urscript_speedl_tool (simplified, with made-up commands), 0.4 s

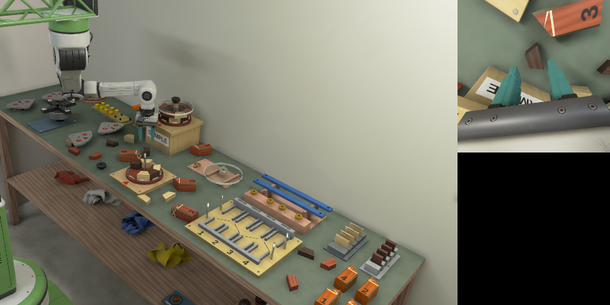R -285 1032 1981, 0 100 -1, -100 0 -1, 44. Base. Camera 1126, 5 48 88, 100 -10 0

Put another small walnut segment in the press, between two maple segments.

speedl(in_tool([-0.015, 0.001, 0.020, 0.00, 0.00, -0.24]), a=5)
rq_move(136)
set_base([0.000, 0.000, 0.000])
